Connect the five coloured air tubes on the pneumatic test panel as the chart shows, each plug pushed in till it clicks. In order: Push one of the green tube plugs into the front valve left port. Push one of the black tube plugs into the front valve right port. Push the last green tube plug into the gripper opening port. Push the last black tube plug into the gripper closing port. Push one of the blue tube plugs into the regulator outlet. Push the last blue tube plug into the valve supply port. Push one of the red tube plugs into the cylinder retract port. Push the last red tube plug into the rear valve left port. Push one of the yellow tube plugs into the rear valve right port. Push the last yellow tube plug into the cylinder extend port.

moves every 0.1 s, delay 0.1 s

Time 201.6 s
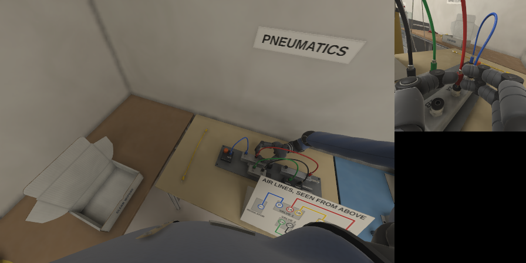C553 R594710361402510482480486597004t500485659i515512659m485511661e676603296

Rt500517489i500488494m500484491
Rt500518488i500487493
hold
hold
hold
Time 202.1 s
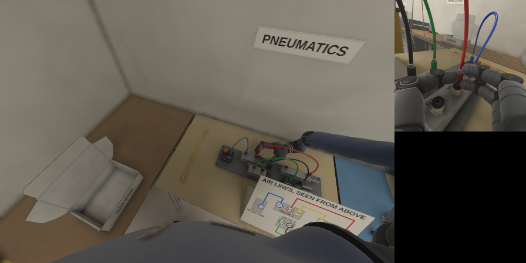C553 R594710361402510482480486597004t500485659i515512659m485511661e676603296

hold
Rt500512491i500492495m500490493
R500499499t500502497i500501499m500501497
Rt500494500i500508501m500508499
Rt500493500i500508501m500509499
Rt500493500i500507501m500508500
Rt500497499i500503500m500504500
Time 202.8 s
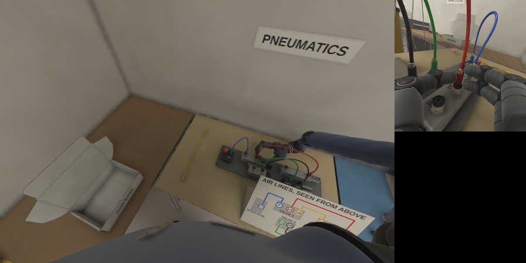C553 R594710361402510482480486597016t500479659i515519660m485518660e676603296

hold
R498498499t500501500m500500501
R497497499498501498500m500499500
R495496499495501497500
R495495498493501496500
